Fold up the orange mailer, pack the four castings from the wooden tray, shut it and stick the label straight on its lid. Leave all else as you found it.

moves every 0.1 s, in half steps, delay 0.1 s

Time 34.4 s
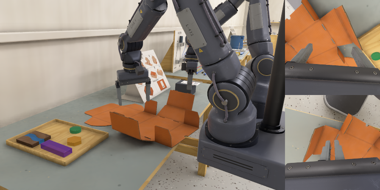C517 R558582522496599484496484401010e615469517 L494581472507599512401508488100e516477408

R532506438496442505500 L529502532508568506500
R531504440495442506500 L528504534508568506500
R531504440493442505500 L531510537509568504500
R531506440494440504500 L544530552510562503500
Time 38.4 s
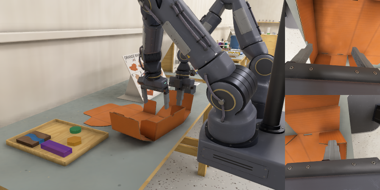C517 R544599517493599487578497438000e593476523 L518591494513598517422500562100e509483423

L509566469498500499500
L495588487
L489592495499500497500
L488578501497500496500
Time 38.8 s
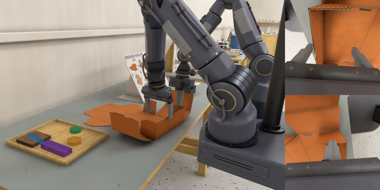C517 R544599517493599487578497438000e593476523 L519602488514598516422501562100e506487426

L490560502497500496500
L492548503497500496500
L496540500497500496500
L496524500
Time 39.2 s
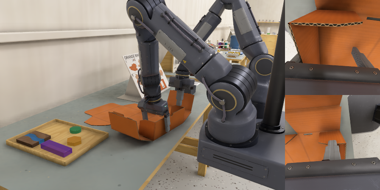C517 R544599517493599487578498438000e593476523 L517617488517598513422505562101e499497435

L498512499498500499500
hold
hold
R503472499499502497500
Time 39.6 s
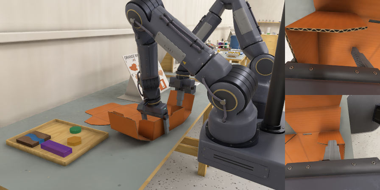C517 R545599517493599487578497438000e593477523 L517618488516598514422504563099e500497435

R498442504500508496540
R481442517502526487540
R466468530503544479540e465502476
R455490538504556473540 Le485518499
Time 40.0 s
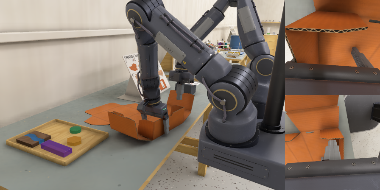C517 R543590519498599488570493429000e594474520 L517618488516598514422503563099e500497435

R451498541503562470540
R450502543504562469537
R452502544504562469500
R454502540505560471500
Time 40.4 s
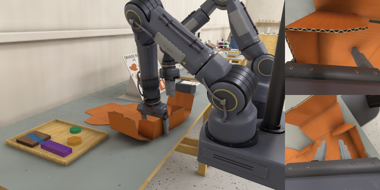C517 R532590528514598489531485406044e578481518 L516618489516598514422503563099e499498435

R452502539505562471500
R450500538505562471500
R450500538505560471500
R452500539505560471500
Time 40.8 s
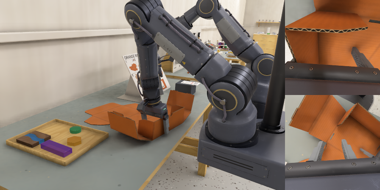C517 R522590536528594482485486402046e564494519 L516618489516598514422503563099e499498435

R451502536504560473500
R451506536504558473500
R456514532503552475500
R473532520502534486500
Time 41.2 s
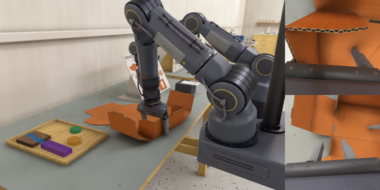C517 R513590542536589473449495414046e555508522 L516618489516598514422503563099e499497435

R489544508501516494500
R497532501
R500512500
hold
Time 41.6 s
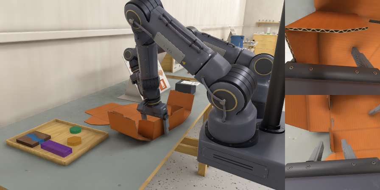C517 R509598545539586468436500423046e551521526 L516618489516598514422503563099e499497435

hold
R502518501
R501538503
R500552504
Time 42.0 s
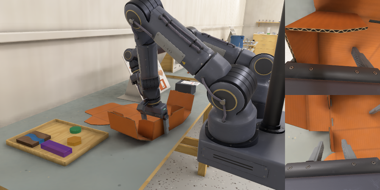C517 R509599545538587468436500423046e551522526 L516618489516598514422503563099e499497435

R498554504
R499548502502502501500
R501536503502502501460
R502522501500500500460
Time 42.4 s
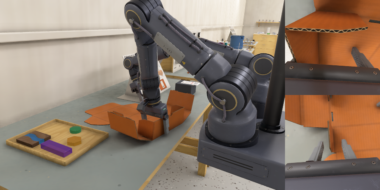C517 R509610546538587468435500424046e549529528 L516618489516598514422503563099e499497435

R502508501500500500460
R500500500500500500462
hold
R501498498
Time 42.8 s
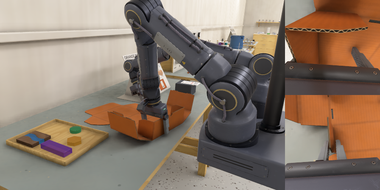C517 R509612546538587468435500424004e549531528 L516618489516598514422503563099e499497435

R504498500502500501500
R504496500506500505500
R505494498512500512500
R509490495517500519500
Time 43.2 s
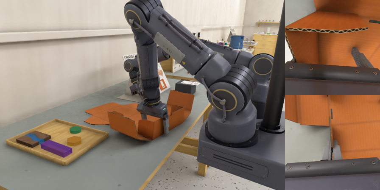C517 R509612546537588469435500424002e549528527 L516618489516598514422503563099e499498435

R510486494520500523500e520408463
R513484491525500527500
R517482488527500531500
R520480485530500534500
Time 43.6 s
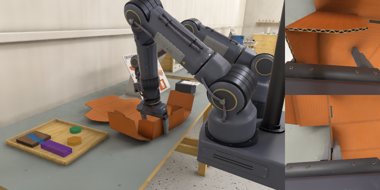C517 R510610545521596482435500424003e553510521 L516618489516598514422503563099e499497435

R522480482532498535500
R523482480534498539500
R527482477537498542500
R527486475537498542500
